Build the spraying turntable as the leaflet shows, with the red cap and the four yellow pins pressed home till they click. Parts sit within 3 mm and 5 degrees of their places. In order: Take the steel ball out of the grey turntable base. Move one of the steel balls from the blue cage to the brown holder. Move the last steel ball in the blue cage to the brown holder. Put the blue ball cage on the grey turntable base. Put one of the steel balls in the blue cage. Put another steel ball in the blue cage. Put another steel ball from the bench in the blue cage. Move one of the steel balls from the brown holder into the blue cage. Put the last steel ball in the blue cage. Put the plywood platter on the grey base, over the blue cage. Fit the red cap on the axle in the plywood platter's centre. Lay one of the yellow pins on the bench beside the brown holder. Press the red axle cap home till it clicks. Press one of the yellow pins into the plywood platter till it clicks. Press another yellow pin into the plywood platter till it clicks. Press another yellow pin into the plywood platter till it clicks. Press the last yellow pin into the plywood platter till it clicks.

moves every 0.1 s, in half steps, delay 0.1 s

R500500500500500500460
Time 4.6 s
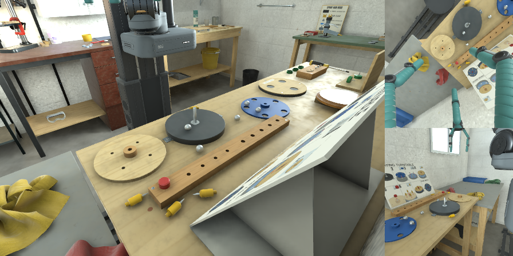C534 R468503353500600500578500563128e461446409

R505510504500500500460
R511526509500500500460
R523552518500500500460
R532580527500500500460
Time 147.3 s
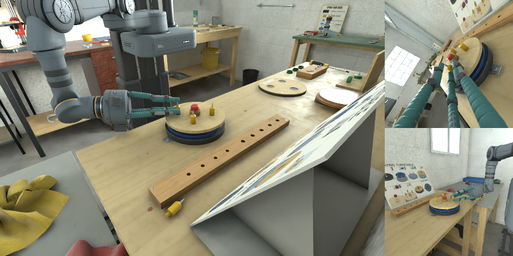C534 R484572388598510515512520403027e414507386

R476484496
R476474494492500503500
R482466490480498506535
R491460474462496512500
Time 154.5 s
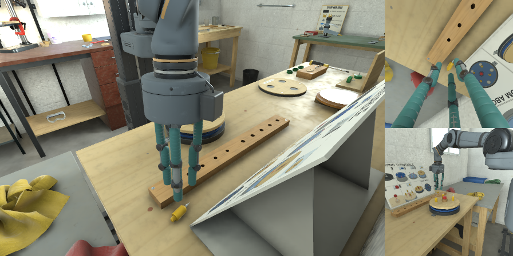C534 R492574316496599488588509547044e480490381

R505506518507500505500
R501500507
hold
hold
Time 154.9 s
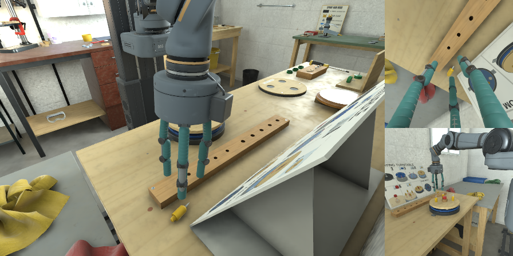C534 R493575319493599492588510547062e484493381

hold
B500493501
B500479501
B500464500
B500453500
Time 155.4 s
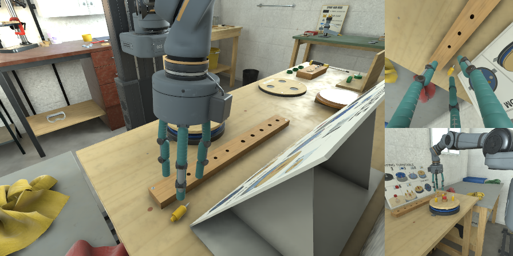C534 R491575317492599492587511547062e481493379

B500445500
B499441501
B499442501
B500448500
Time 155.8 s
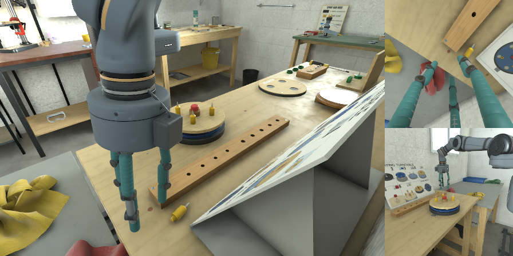C534 R472575302493599492588510547062e463493364

B500457500
B500468500
B500482500
hold
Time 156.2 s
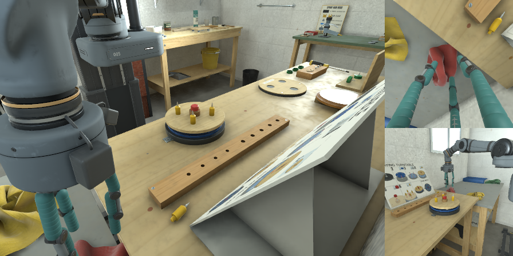C534 R457576290493599493588510547062e448493352

hold
hold
hold
hold
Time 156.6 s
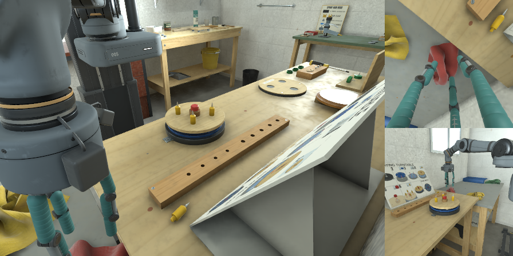C534 R457575290493599492587510547062e447493351

hold
hold
hold
hold
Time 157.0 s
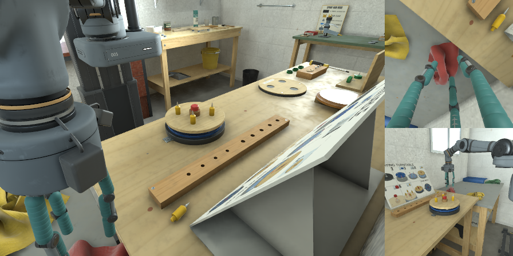C534 R456575289493599492588510547062e447493351

R504484502
R510464507
R519436511
R524420515
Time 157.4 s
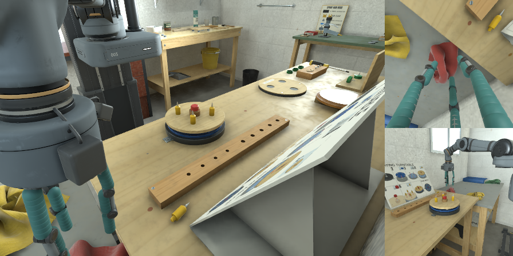C534 R457572290493599492588510547062e447490352

R521430511
R513454510
R505480504
hold
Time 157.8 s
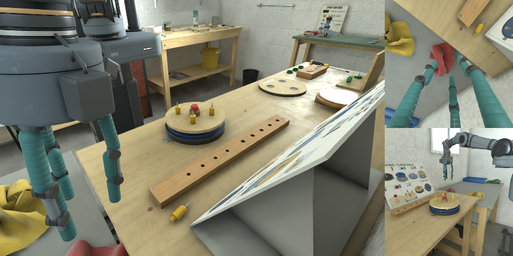C534 R461557292493599492588510547062e450484354

R500500500
hold
hold
hold
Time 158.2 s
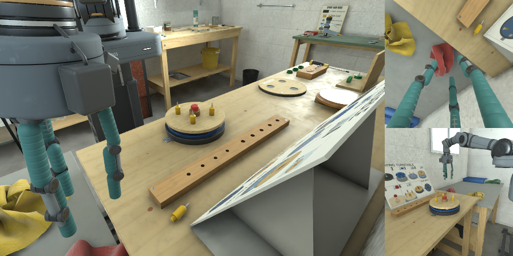C534 R462557292493599492588510547062e450485354

hold
hold
R498500499
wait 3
R500502500
R507506503
R528516510
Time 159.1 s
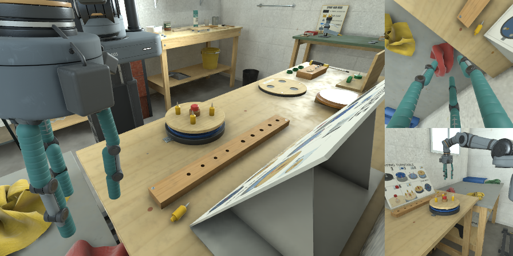C534 R461557292493599492588510547062e450485354

R555530519e545502513
R579544530e564504523
R591552542e572502531
R591554551e574500536
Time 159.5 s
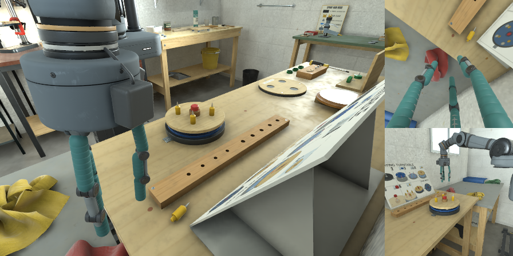C534 R472563296493599493588510547062e458485357

R582548553e567500538
R567540546
R545528532
R521514516
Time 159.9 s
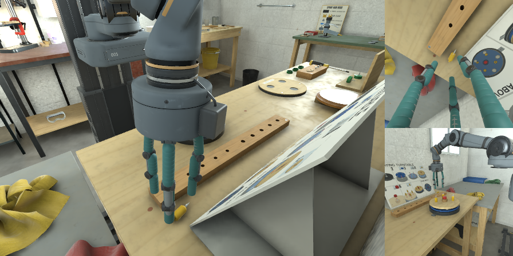C534 R490574307493599492588510547062e472486364

hold
hold
hold
hold
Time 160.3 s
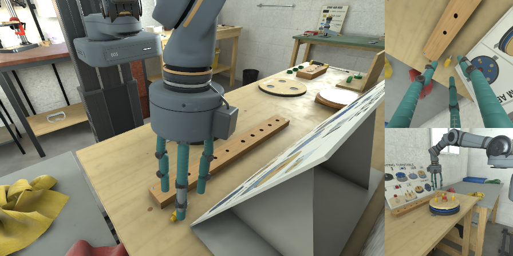C534 R492576309493599492588510547062e474486366

R499500502499514497468
R499502502497530497500
R497504503495552496500
R498508504495572496500
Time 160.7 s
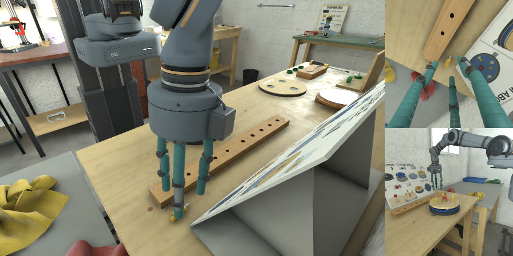C534 R492576309493599492592509537056e474485366

R497508503494584493500
R497508503492588492500
R495508502492590492500e507518509
R497510501494588493500
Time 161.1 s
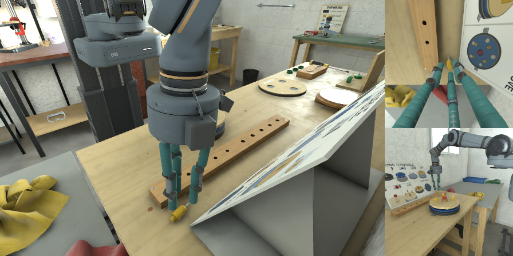C534 R491577310493599492597505478030e475486368

R499510502495578496500
R499512502495564496500
R500522500497540497500
R499532502498516499500
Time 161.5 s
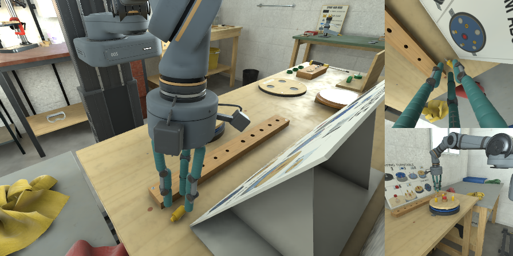C534 R491580310493599492569499427030e476491369

R500532500
R500524500
R501512498500500500500
R501504498500502500482
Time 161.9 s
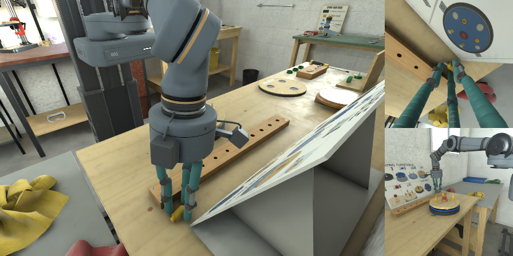C534 R491586310493599492563498423030e476495369

R501504498500500500500
hold
R499502497498498499500
hold
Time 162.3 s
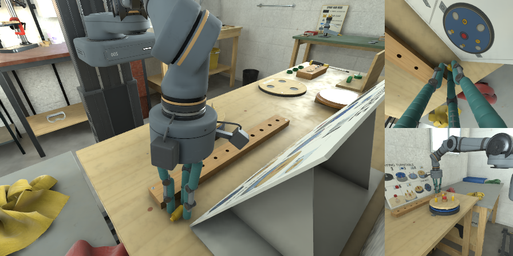C534 R491586310493600493563499422022e476495368

hold
hold
hold
R500486500
